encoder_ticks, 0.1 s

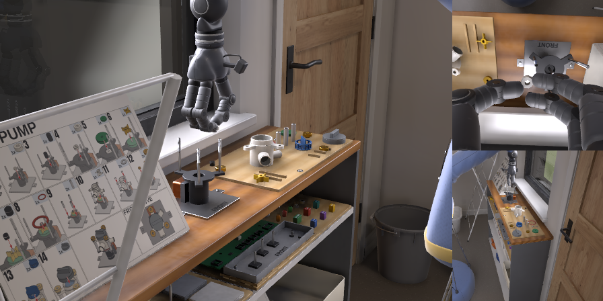R joints 124 6 -108 104 -69 29 97, 645 155 1018, -1 -1 -100, -3 100 -1, 6, tips 0 -17 159, 15 15 161, -15 8 159. Torso joints 578. Camera -175 1274 1427, 54 -78 -32, -82 -57 0
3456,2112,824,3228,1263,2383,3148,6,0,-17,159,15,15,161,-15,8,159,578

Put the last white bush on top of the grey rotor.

3447,2089,831,3206,1263,2379,3223,0,0,-14,157,15,10,158,-15,8,159,579
